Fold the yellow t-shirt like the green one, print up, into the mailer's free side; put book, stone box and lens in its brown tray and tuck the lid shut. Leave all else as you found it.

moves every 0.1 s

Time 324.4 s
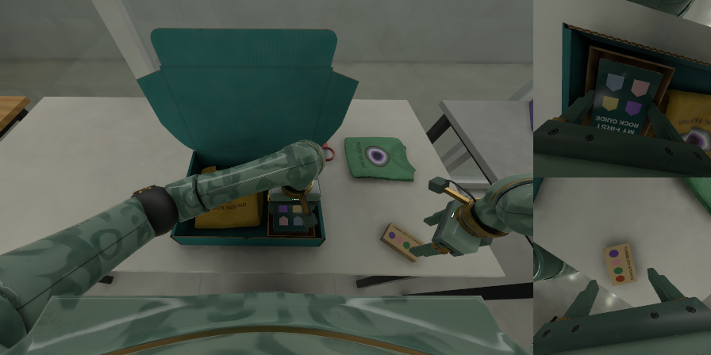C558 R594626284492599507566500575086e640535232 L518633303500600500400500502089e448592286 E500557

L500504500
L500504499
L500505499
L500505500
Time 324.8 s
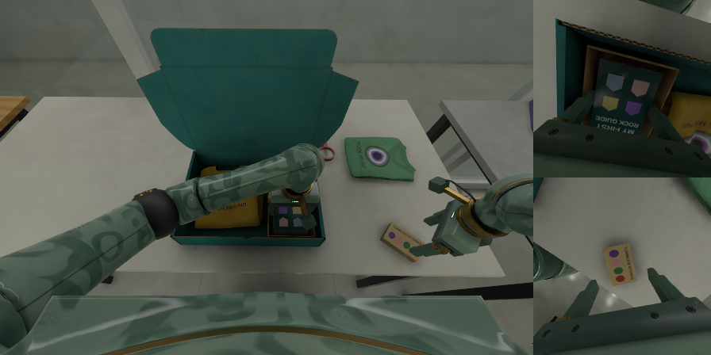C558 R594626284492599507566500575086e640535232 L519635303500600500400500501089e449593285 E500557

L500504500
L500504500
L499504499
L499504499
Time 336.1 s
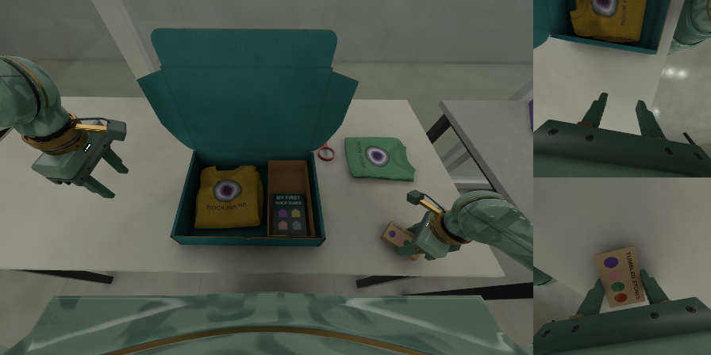C558 R593641285492599507566500575059e631573218 L422596303500600500489500401050e368547256 E500557

R495486504500501500500
R489484511500505500500
R483481518500508500500
R480480521500510500500
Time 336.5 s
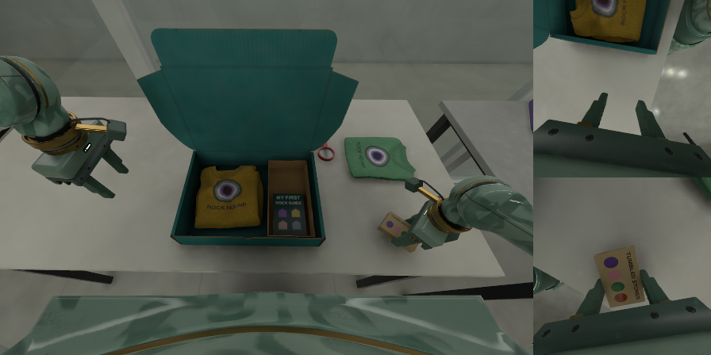C558 R588634289493599507571500570059e632572226 L422596303500600500489500401050e368547256 E500557

R479480521500511500500
R479480521500511500500
R479480521501511500500
R479480522501511501500
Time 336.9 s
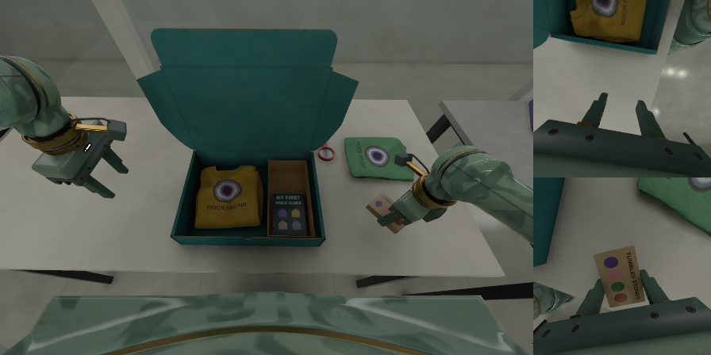C558 R579625299495600508582499557059e629577239 L422596303500600500489500401050e368547256 E500557

R478481522500511501500
R472487520500512500500
R466493519500513500500e476516537
R463496519501513501500
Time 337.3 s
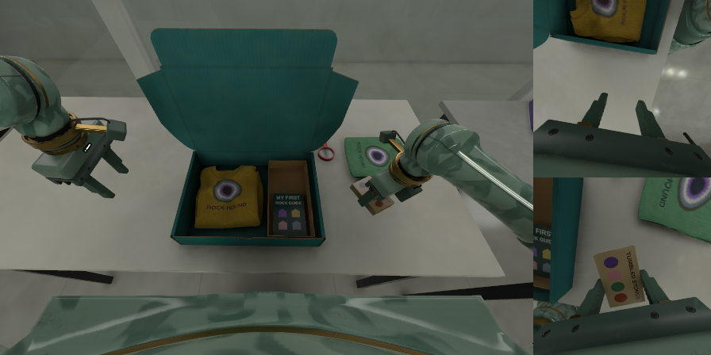C558 R567619308496600509591500541059e621582256 L422596303500600500489500401050e368547256 E500557

R462497519501512501500
R462496518500512500500
R462496518500512500500
R462496519501513501500e468503531
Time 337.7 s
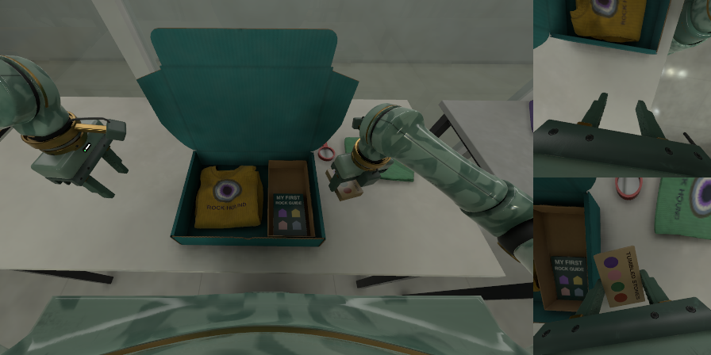C558 R550618316498600510597499524059e609584272 L422596303500600500489500401050e368547256 E500557

R463497518501512501500e467503527
R467499513500510501500e470501522
R471502510500507501500
R472503509501506500500
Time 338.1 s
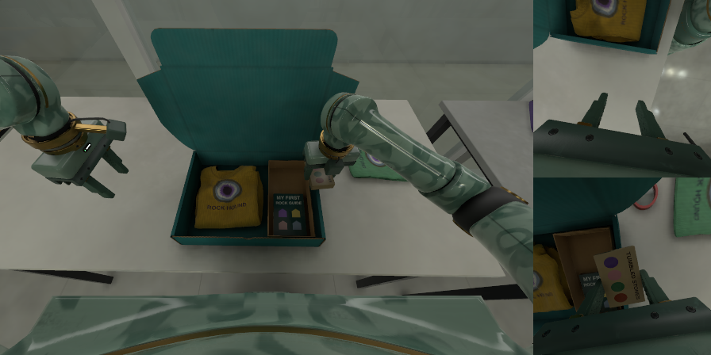C558 R535618323499600510600500509059e595585282 L422596303500600500489500401050e368547256 E500557

R472503508501506500500
R472503508500506501500
R474504508500505501500e474504508
R481506506501503500500e479506503
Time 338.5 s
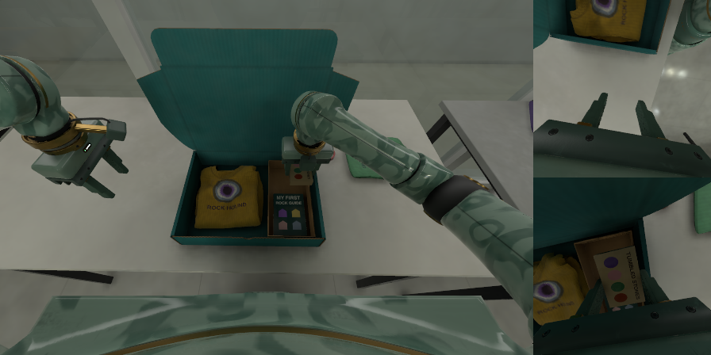C558 R523620327500600510600500500059e584585288 L422596303500600500489500401050e368547255 E500557

R488508504e486507499
R492510504
R493510503
R495506502
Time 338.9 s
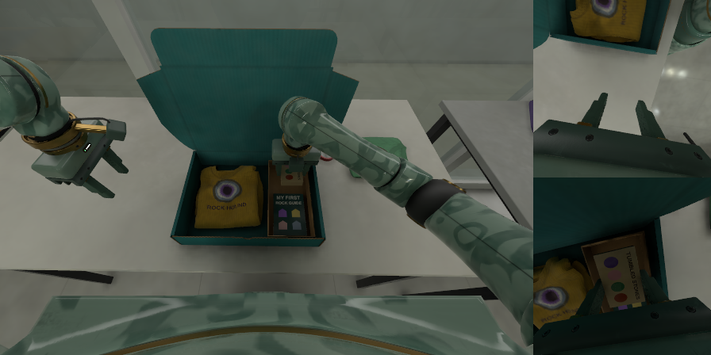C558 R518624329501599510600500499059e578588287 L422596303500600500489500401050e368547255 E500557

hold
hold
hold
hold
R500503502
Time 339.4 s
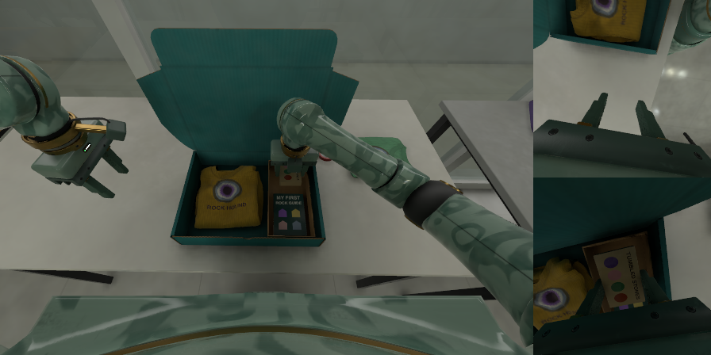C558 R518625329500599511600500499059e578588287 L422596303500600500489500401050e368547255 E500557

R501507504
R501509505500501501500
R500509505
R500509503
